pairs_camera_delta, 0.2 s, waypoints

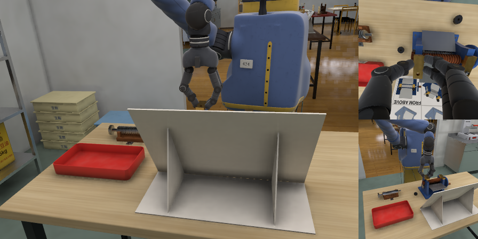R 74 -59 968, 7 93 37, 97 3 -26, 20, tips 0 -21 176, 15 22 178, -15 22 178. Camera 492, -7 -92 -38

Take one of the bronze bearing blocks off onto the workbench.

position x=-6 y=-26 z=-1 rotation rx=+1.4 ry=+6.6 rz=+2.1 grip=-15 thumb thumb_x=+0 thumb_y=+20 thumb_z=-8 index index_x=+0 index_y=-16 index_z=-6 middle middle_x=+0 middle_y=-15 middle_z=-5
